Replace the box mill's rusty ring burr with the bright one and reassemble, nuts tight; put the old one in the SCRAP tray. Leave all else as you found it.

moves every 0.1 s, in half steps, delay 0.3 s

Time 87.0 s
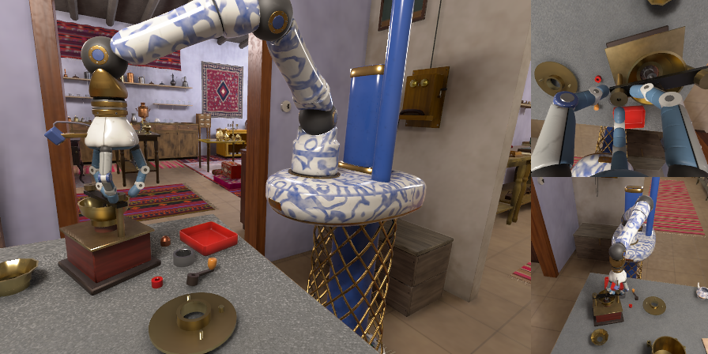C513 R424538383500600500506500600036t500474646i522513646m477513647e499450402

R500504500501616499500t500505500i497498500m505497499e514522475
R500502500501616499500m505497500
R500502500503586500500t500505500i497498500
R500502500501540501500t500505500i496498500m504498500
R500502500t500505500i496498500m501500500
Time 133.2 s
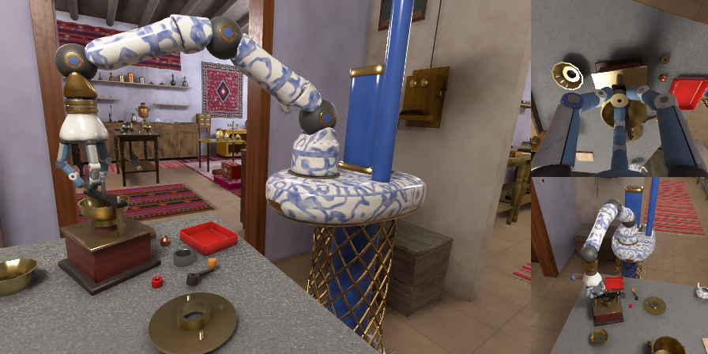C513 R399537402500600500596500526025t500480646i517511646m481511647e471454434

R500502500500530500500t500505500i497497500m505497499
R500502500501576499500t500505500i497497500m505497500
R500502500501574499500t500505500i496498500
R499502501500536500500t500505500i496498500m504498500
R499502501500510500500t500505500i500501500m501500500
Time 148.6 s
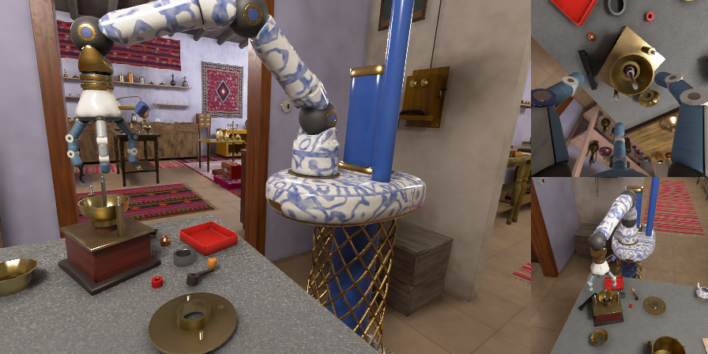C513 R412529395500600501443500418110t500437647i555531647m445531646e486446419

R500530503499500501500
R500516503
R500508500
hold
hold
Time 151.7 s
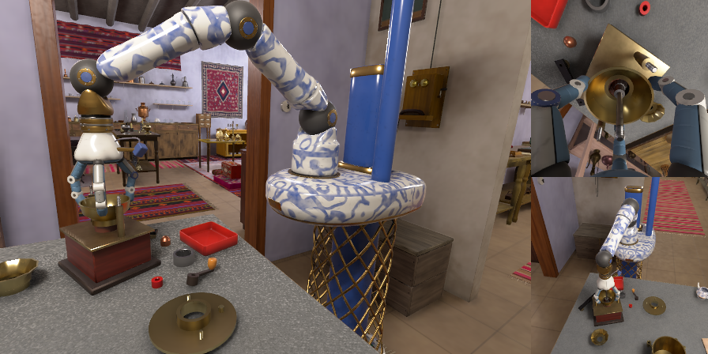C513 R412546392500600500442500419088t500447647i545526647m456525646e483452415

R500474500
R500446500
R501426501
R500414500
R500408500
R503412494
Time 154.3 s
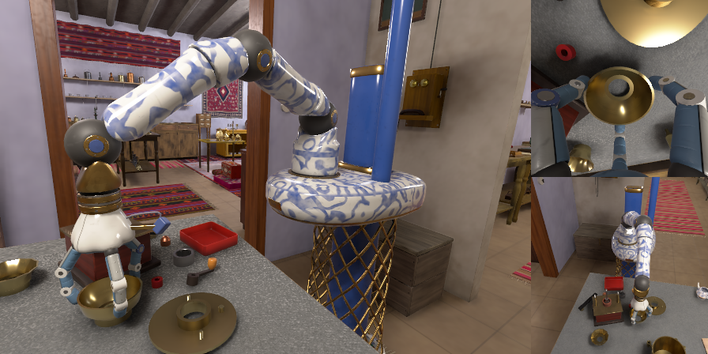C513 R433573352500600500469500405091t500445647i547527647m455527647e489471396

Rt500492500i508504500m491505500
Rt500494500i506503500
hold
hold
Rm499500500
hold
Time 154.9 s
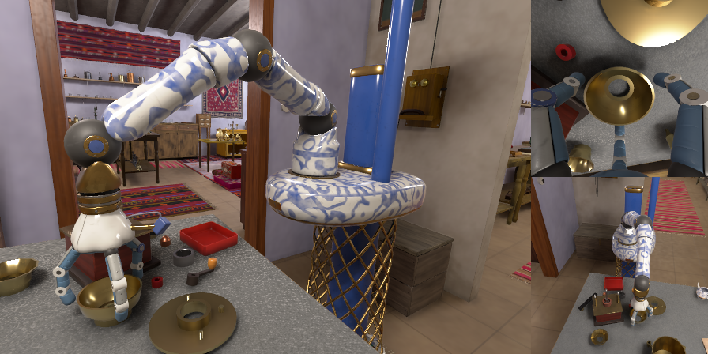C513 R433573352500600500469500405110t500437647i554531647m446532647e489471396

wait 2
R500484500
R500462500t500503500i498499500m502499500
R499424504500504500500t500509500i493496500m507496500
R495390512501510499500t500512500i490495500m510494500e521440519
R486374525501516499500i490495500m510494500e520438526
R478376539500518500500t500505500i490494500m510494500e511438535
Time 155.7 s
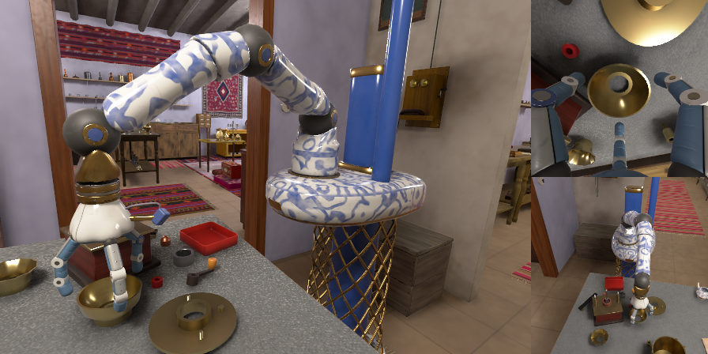C513 R433564353499600500468500405104t500441647i552530647m448530647e491465397

R465390562500518500500t500503500i490494500m510494500e503444544
R456410584501518499500t500504500i490494500m510494500e494454546
R445434602501518499500t500508500i496497500m504498500e485464549
R440458610501518499500t500504500i499499500e478474548
R440490610500516500500t500505499i493496498m507496498e472488542
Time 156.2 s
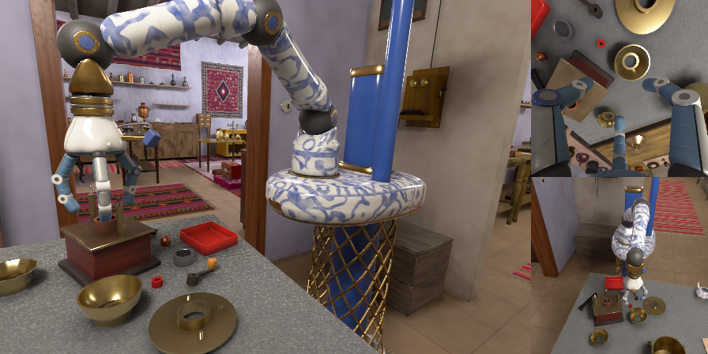C513 R426532367500600500453500412073t500451647i536521647m463521647e493449407

R449524597500514500500t500502500i498499500m502499500
R469562561t500505500
R490590520t500502500i498499500m502499500
R500582500t500508498i489494497m511494497
R501558499t500502500i498499500m502499500
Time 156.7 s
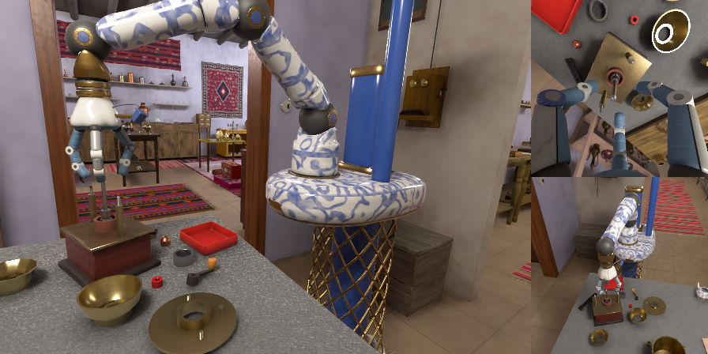C513 R412533392500600499441500419061t500459646i532518647m468519646e486447417

R500530500i504503501m496502501
R500516500
R501506499
Ri502501500
hold
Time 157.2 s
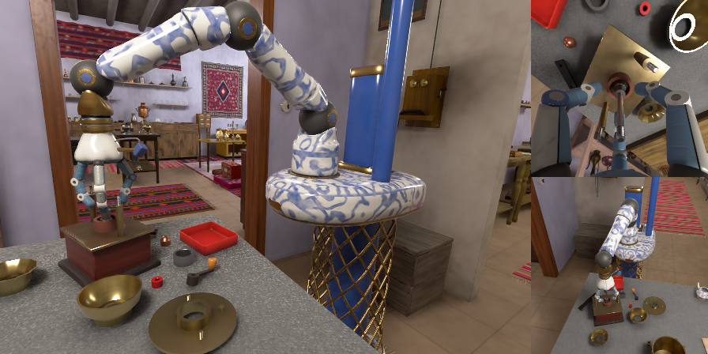C513 R412547392500600500442500419057t500462646i531518647m469518646e483452415

R500502500
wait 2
R500516500
R500530500
R500538500500502500500
R500534500
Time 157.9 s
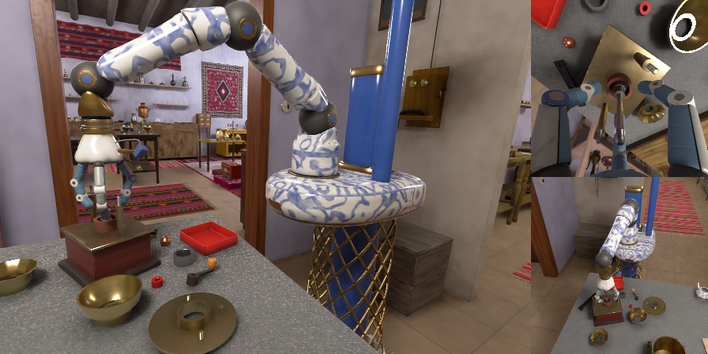C513 R412548392500600500442500419060t500462646i533519647m467519647e482453415

R499522501500500500500
hold
hold
Rt500502500i498498500m502499500
Rt500505500i496497500m504498500
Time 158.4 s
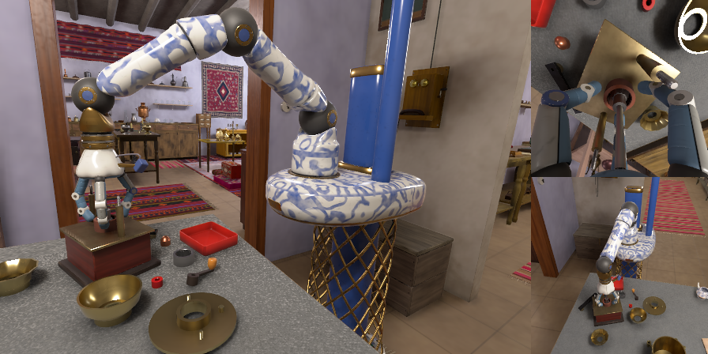C513 R412554392500600500441500419060t500462646i533519647m467519647e481455414

Ri496497500
Rt500505500i495498500m504498500
Rt500505500i495498500m504498500
Rt500504500i495498500m504497500
Rt500502500i500499500m504497500
Rt500505498i493496497m507496497
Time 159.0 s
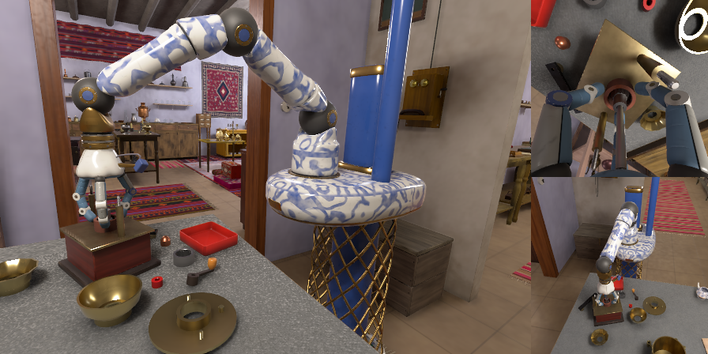C513 R412554392500600500441500419048t500468646i528516647m472516647e481455414

Rt500517494i478487490m521488491
Rt500527488i467481480m532482481
Rt500529485i464479476m535480477
Ri464480477
Rt500528486
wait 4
R500500497
hold
hold
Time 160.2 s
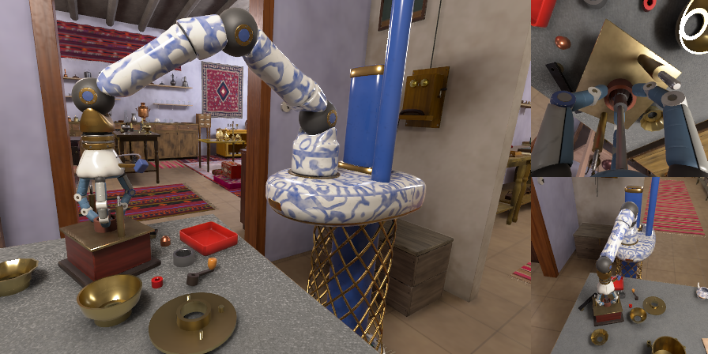C513 R412554392500600500441500419041t500473646i526514646m475514646e481456414

hold
R499496499
R499492499
R500490500
R500484500i464480477m535482478
R501480499
R500482500
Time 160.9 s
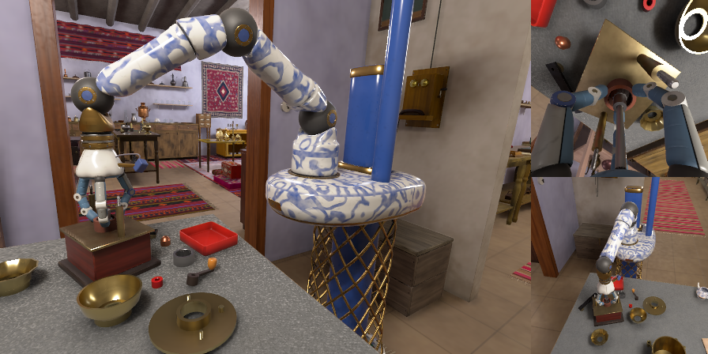C513 R412554392500600500441500419041t500473646i525515646m475514646e481455414

R500486500
R500492500
Rt500527487m536483478
hold
hold
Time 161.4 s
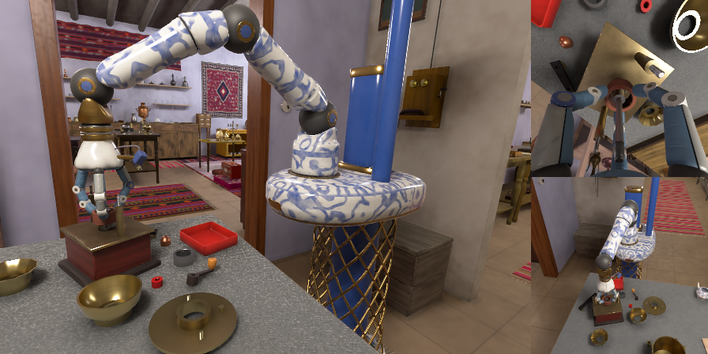C513 R412549392500600500441500419041t500473646i525515646m475514646e482453415

hold
hold
R501502501
hold
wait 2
R500476500
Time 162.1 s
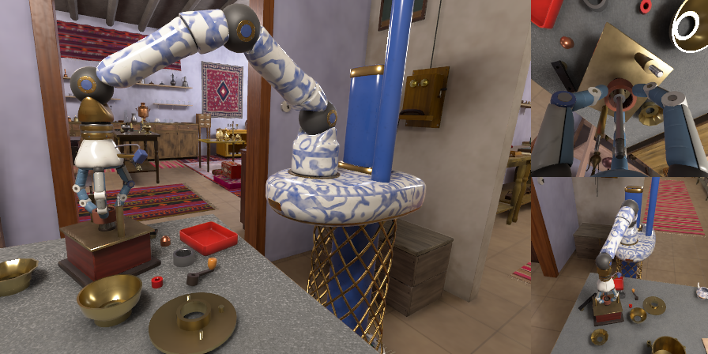C513 R412549392500600500441500419041t500473646i525515646m475514646e482453415

R500450500
R500428500
R499418501
R499412501e517474508
R504416504
R531438520500504500500
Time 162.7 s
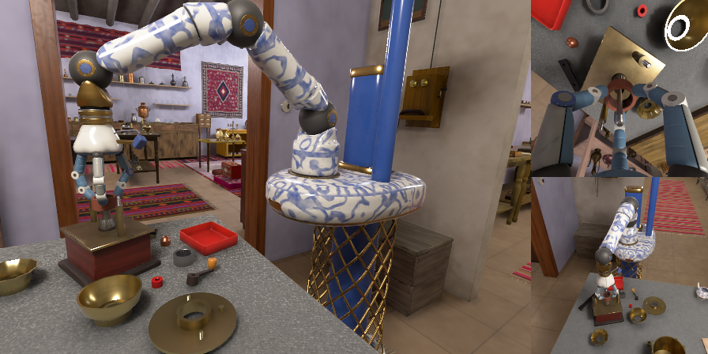C513 R412537392500600500441500419041t500473646i525515646m475515646e485448417

R557464541500510500500
R576504556501514499500
R586540563501516499500
R586560563501518499500m536483477
R586566563501518499500
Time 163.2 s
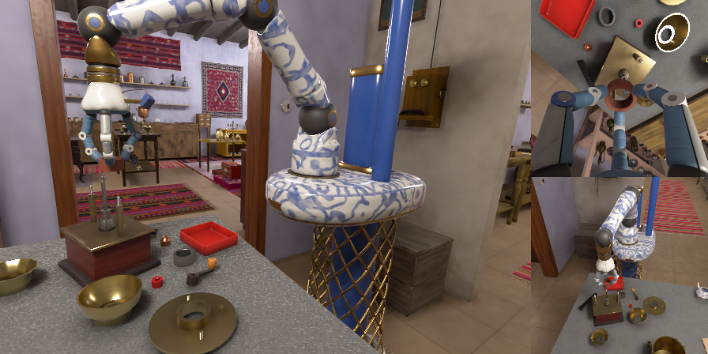C513 R420521398499600499437499422041t500473646i525515646m475515646e496435423

R582572561503518500500
R579574559503518500500
R578578557501518499500
R573584553501518499500e500502500
R563592547501518499500e481514488
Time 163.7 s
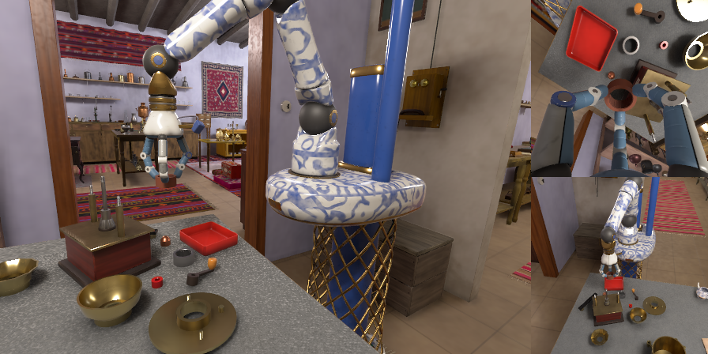C513 R443539415499600500425499434041t500473646i525515646m475515646e506426429

R553594537501516499500
R531576523500510500500
R513554509500504500500
R503528503
hold
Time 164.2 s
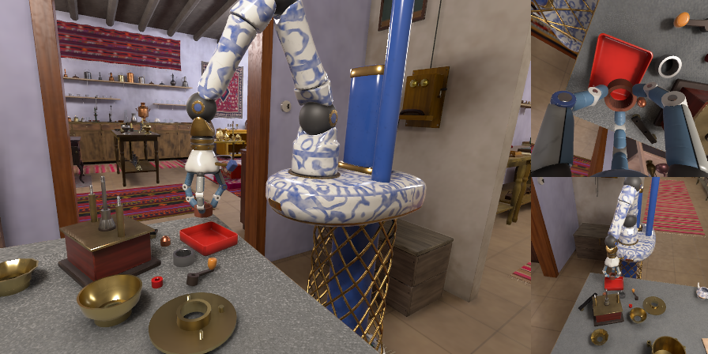C513 R460562427500600500416500446041t500473646i525515646m475515646e499431428

hold
hold
hold
R503520494
R504540490
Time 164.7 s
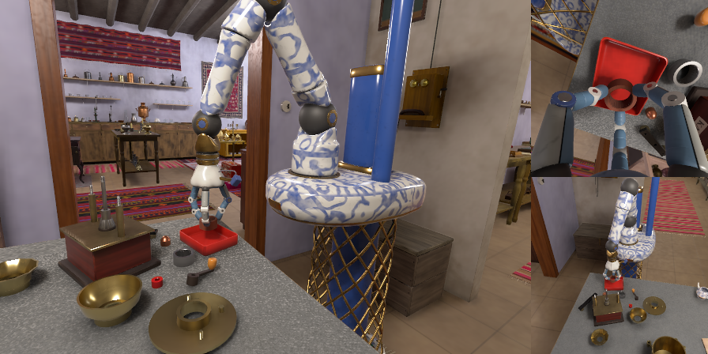C513 R461567428500600500415500447041t500473646i525515646m475515646e497432427

R502546489
R504540490t500520491i471485485m529486485
R503524494t500507498i489494497m511495497
R501510499t500499500i500500501m500500501
Rt500499500i501500500m499501500
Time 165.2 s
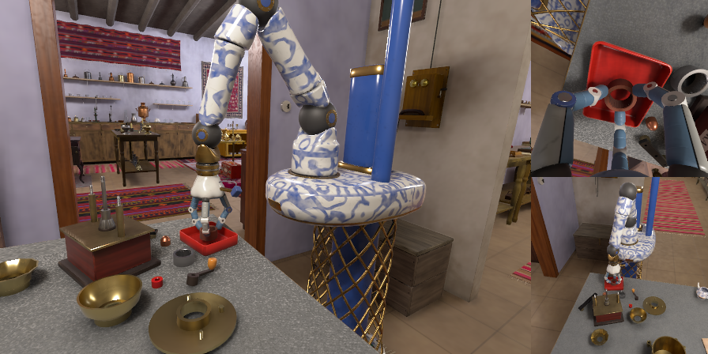C513 R462576426500600501415500447041t500473646i525515646m475515646e490438425

Rt500499499i501501499m499501499
Rt500499499i501501499m499501499
Rt500496500i503502500m497502500
Rt500495501i504502500m496502500
Ri503501500m497501500
Ri501501500
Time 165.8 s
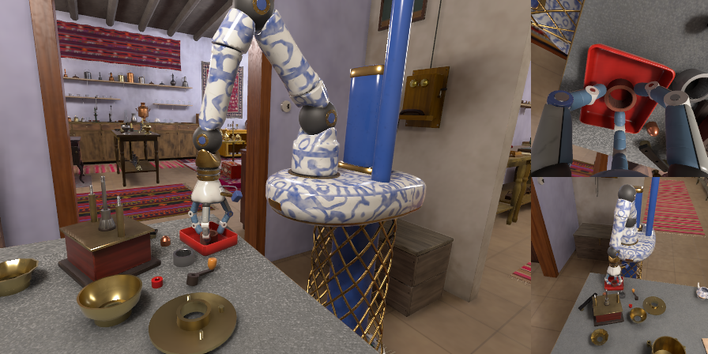C513 R462577425500600500415500447049t500469645i529517646m472517646e489438425

Rt500499500
Rt500499500
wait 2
R500484500
R497466494500506500500t500498500i502501500m498501500
R484454461500532500500
R468454422501560499500
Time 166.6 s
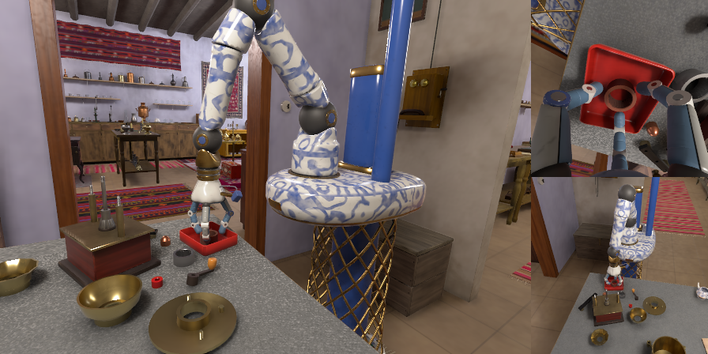C513 R462575425500600500415500447056t500464646i531518646m469518646e491437425

R460478393501578499500
R460510387500582500500
R469530418500568500500
R482536454500548500500e503544452
R492528482499526501500e500526473
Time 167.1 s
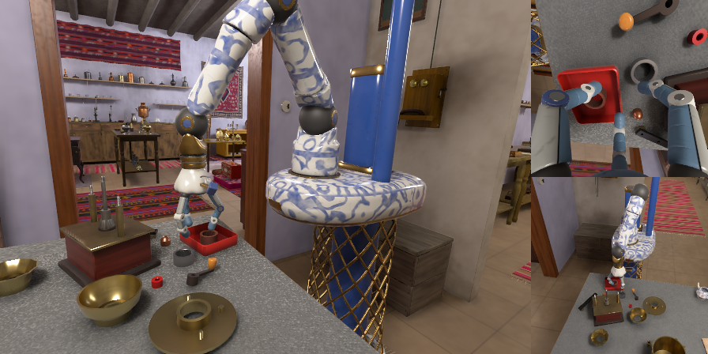C513 R454567405500600500400500498060t500462646i533519646m467519646e502441409

R498516496e498508493
R501508501e499500501
R501504501500500500500e500498503
R500502500
hold
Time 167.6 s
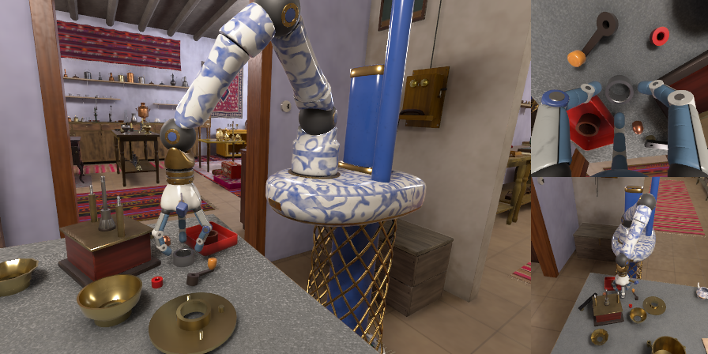C513 R452573399500600500402500521060t500462646i533519646m467519646e502447402

hold
R499512501
R499522501t500502500i498499500m502499500
R499526501t500505500i496497500m504498500
R501524501
R500516500t500505500i496497500m504498500
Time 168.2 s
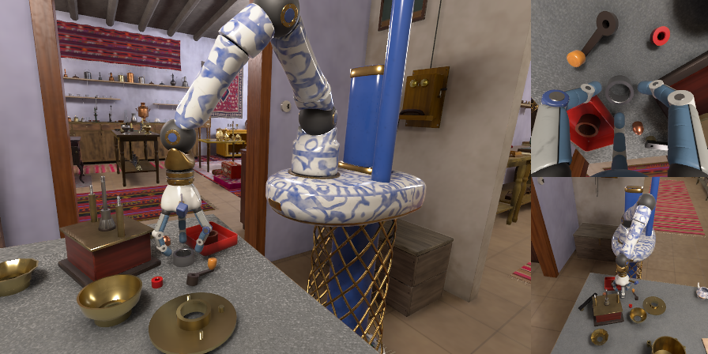C513 R452574399500600500402500521060t500462646i533519646m467519646e501449402

R500506500t500504500i496498500m504498500
Rt500504500i496498500m504498500
Rt500505500i496498500m504498500
Rt500499500i496498500m501499500
Rt500503499i496498499m504497499
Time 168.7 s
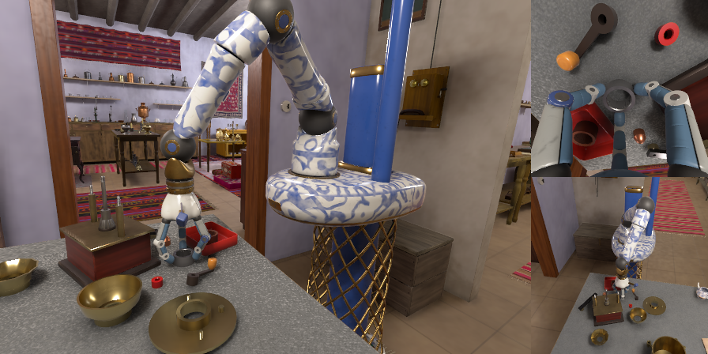C513 R452578399500600500402500521046t500469646i527515646m473516646e499450402

Rt500510496i488493495m512493495
Rt500517494i482489491m520489491
Rt500517493i480489490m520488490
R500494500t500516494i481489491
R499480501
R497446500500498500500
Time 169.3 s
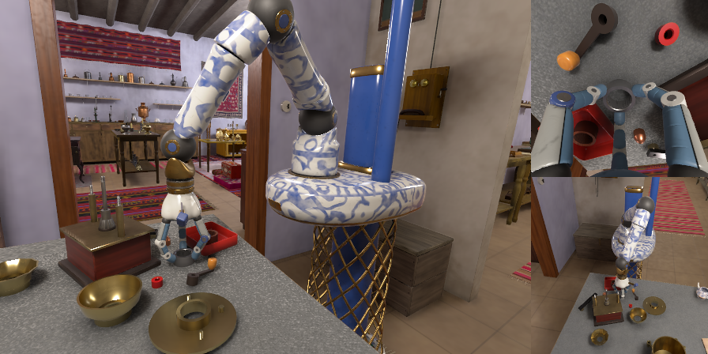C513 R452578399500600500402500521041t500472646i524514646m475515646e499451402

R493414499
R486390498500496500500
R474380495500494500500
R459380492501494499500e528464526
R446384491501494499500e514480518
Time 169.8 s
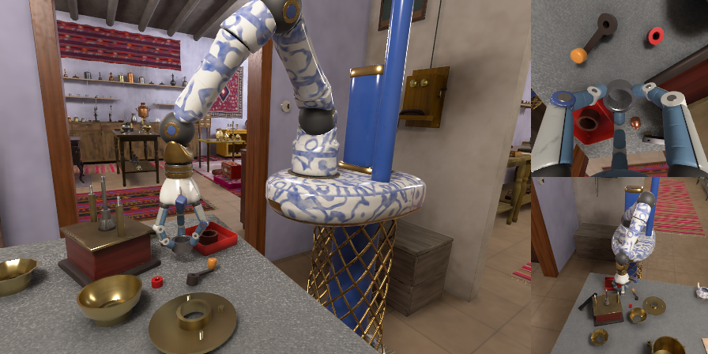C513 R451564399500600500402500520041t500472646i524514646m475514646e506441407

R430394488500494500500
R419404485500494500500
R404414483500496500500
R397432482500496500500
R402474483500494500500
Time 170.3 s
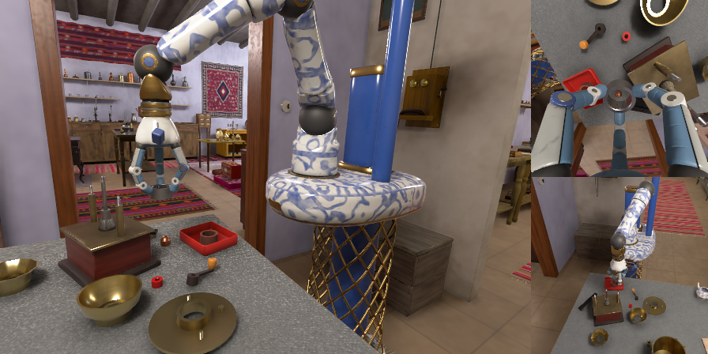C513 R437532396500600500401500515041t500472646i524514646m475514646e507436412

R417520487
R450558492499498501500
R483582498
R500592500
R501590499e491530481
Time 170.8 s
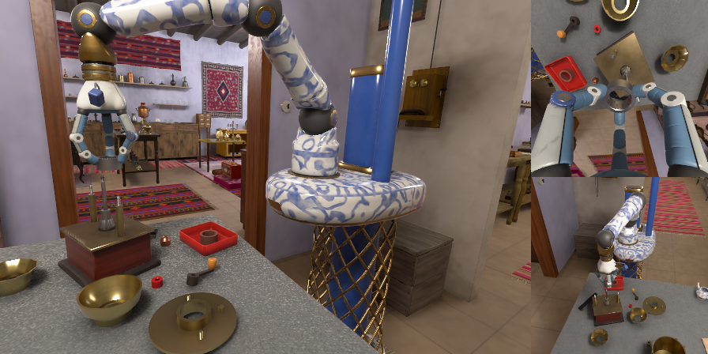C513 R413524392501600501401501511041t500472646i524514646m475514646e489449410

R500572500
R500550500
R501528501
R500514500
Ri482488491m520489491
